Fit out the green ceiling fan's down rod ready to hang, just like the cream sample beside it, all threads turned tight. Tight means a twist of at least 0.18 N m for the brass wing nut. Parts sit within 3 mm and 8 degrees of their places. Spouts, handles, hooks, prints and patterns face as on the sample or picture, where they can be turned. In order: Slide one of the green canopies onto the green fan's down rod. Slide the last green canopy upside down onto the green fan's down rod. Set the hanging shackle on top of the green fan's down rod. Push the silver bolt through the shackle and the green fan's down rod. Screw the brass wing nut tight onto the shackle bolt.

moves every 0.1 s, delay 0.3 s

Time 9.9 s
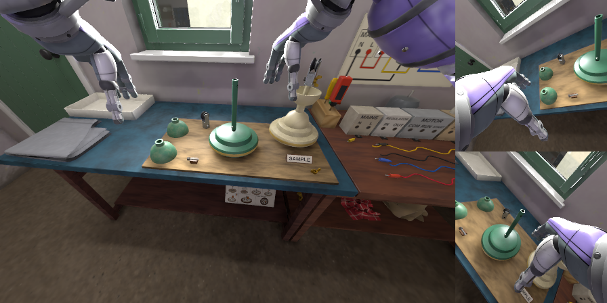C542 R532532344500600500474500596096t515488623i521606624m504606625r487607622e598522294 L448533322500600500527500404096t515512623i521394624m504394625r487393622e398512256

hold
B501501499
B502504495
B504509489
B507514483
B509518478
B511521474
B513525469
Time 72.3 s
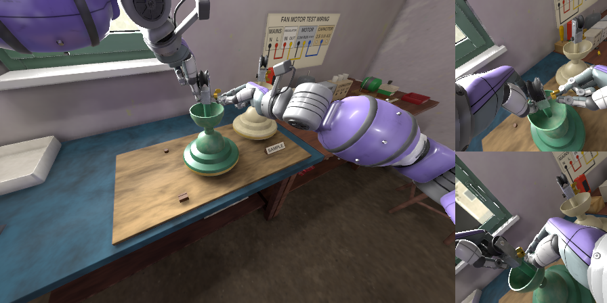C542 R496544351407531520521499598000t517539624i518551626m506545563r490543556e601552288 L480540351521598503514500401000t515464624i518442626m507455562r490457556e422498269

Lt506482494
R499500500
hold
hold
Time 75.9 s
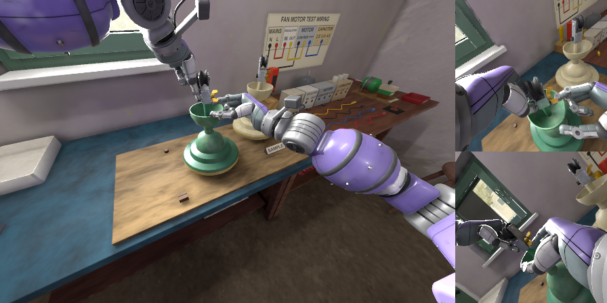C542 R493545342401510503501487599021t515521625i515573625m506543574r490540566e601567279 L480540351521598503514500401000t516463624i516441626m507455562r490457556e421498269

R500487507e499491508
R500489511e498491509
R499495512e497494507
R499500512i500501501e496496506
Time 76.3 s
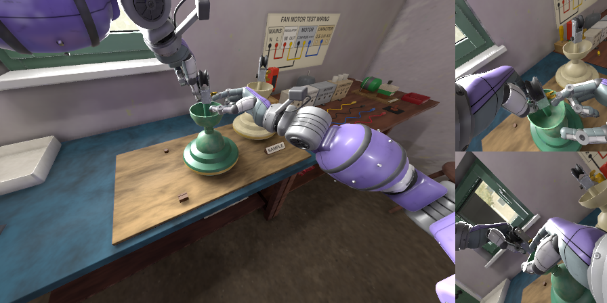C542 R493539343401510503501487599020t515521625i515570625m506543574r490540566e601564281 L480540351521598503514500401000t515463624i516441626m507455562r490457556e421498269

R499506511i500502501e498499503
R500511508e498502501
R500513503i500502500e498506498
R500515499i500502500e499509495 Lt502492498i502515495
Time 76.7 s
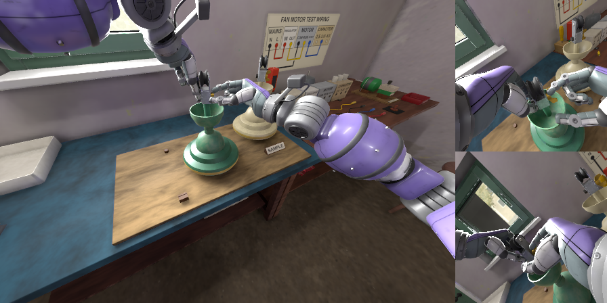C542 R493539347401510503501486599020t515521625i515570625m506543574r490540566e599563284 L480540351521598503514500401000t516463624i516441626m507455562r490457556e421498269

R500514493e501509493
R500511489e502509491
R501506487i500497500e502508491 L500500499
R501501487i500496500e503505493
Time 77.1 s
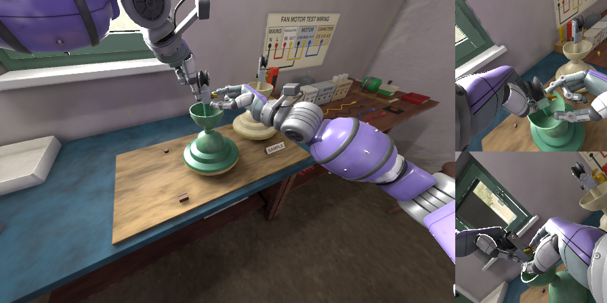C542 R493544348401510503501486599022t515521625i515575626m506544574r490540566e599565282 L480540351521598503514500401000t515463624i516441626m507455562r490457556e421498269

R500496488e503502496
R500491490i500495499e502499498
R500487495i500495499e502495502
R500486499e501492505
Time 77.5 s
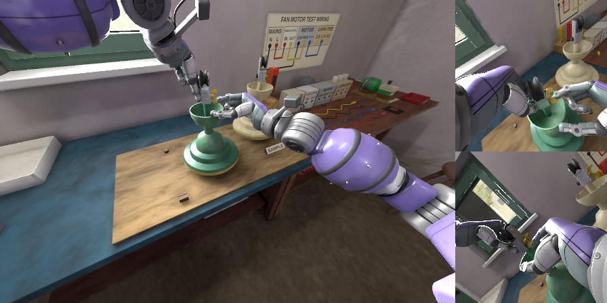C542 R493546342401510503501487599022t515521625i515575626m506543574r490540566e600568279 L480540351521598503514500401000t515463624i516441626m507455562r490457556e421498269

R500486504e499492507
R500487508e498492508
R500492512e497493508
R500497513i500501500
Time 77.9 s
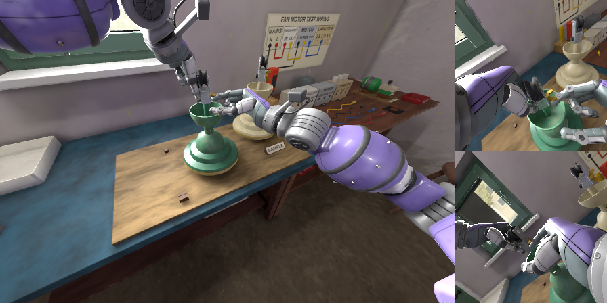C542 R493541341401510503501487599021t515521625i515571625m506543574r490540566e601565280 L480540351521598503514500401000t515463624i516441626m507455562r490457556e421498269

R499503512i500502500
R499508509i500503501
R499512505
R500514501i499504501
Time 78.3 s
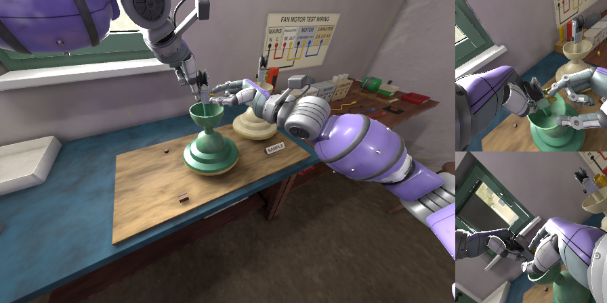C542 R493538346401510503501486599020t515521625i515569625m506543574r490540566e599563283 L480540351521598503514500401000t515463624i516441626m507455562r490457556e421498269

R500516497i499503500
R499514492
R499510488
R500506487i499497499
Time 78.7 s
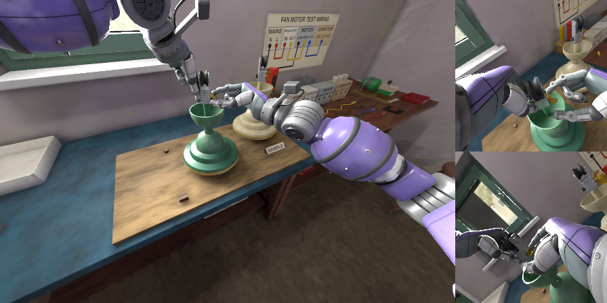C542 R493544348401510503501486599022t515521625i515574626m506543574r490540566e599566282 L480540351521598503514500401000t515463624i516441626m507455562r490457556e421498269

R500502490i499495499
hold
Ri500495500
Ri501495500
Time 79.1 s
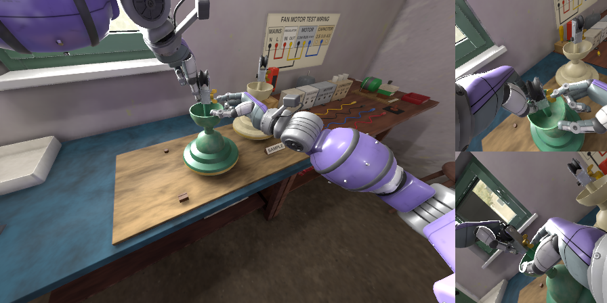C542 R493547344401510503501487599023t515521625i514575625m506543574r490540566e600569279 L480540351521598503514500401000t515463624i516441626m507455562r490457556e421498269

R500500499500499500500
R500497497500497500500i501495500
R501494496500495500500
R502490496
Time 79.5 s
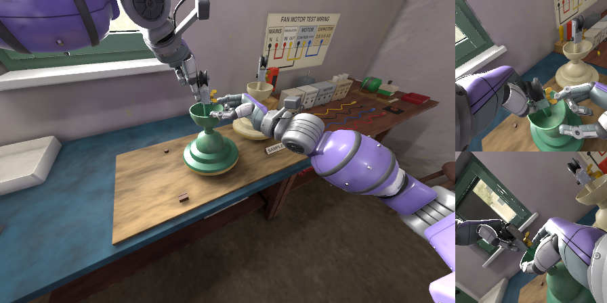C542 R493547343401510502501487599022t515521625i515573625m506543574r490540566e600568279 L480540351521598503514500401000t515463624i516441626m507455562r490457556e421498269

R501487497
R500486500
R499486505i501498499
R499488509i501499499
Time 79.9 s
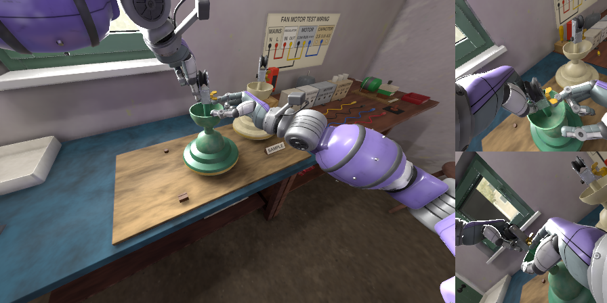C542 R493544342401511498497487599021t515521625i515571626m506543574r490540566e602563280 L480540351521598503514500401000t515463624i516441626m507455562r490457556e421498269

R499491510
R499497512i500506501
R498504512i500505501
R499508510i500505501
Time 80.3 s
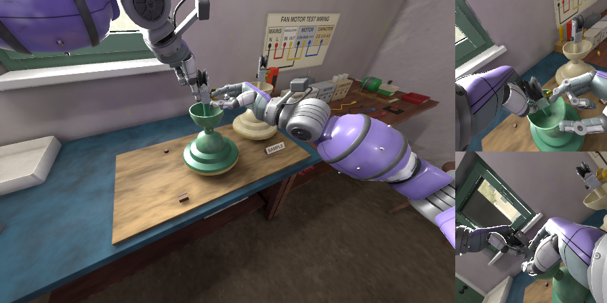C542 R493539344401510498496487599018t515521625i515566624m506543574r490540566e601560283 L480540351521598503514500401000t515463624i516441626m507455562r490457556e421498269

R499511506i499505501
R500513501
R500514498i499505501
R500514494
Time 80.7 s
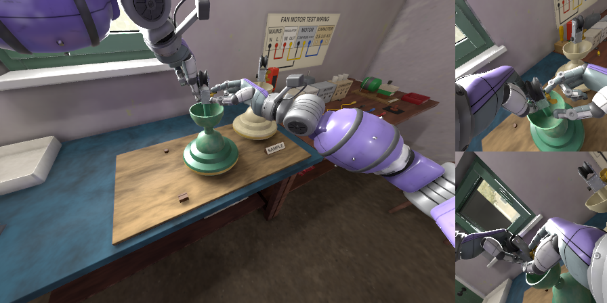C542 R492541349401510498496486599020t515521625i516570625m506544574r490540566e600560285 L480540351521598503514500401000t515463624i516441626m507455562r490457556e421498269

R502511492t500505500i499500500
R508505496t500507499
R513497503499500500500i500497499
R511489511493500500500t500505500
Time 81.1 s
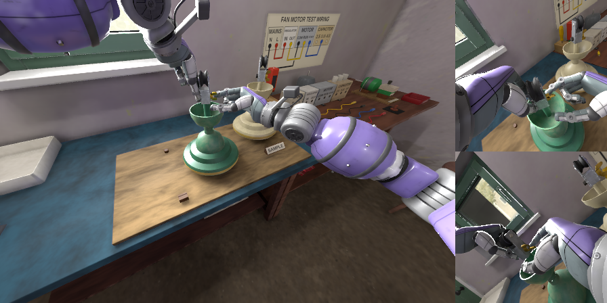C542 R493546347401510498497487599023t515522625i515576626m506544574r490540566e600563282 L480540351521598503514500401000t515463624i516441626m507455562r490457556e421498269

R507485516484501499500
R504489512470503499500t500503500e501472512
R501497503461504499500t500501499i500497500e498480510
R500499499473503499500t500505498i500492499m500500498r500500498
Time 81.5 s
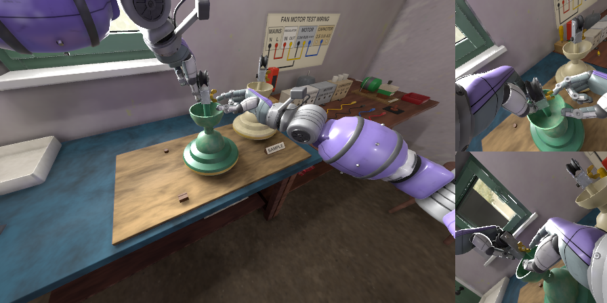C542 R497542351401510497497498600014t515529625i515573625m506544574r490540566e604554284 L480540351521598503514500401000t515463624i516441626m507455562r490457556e421498269

Rt500501500i500496500m499500500r500500501
Ri500497501m500500501r500500501
R500499500500500500500i500498501m500500501
Ri500496500
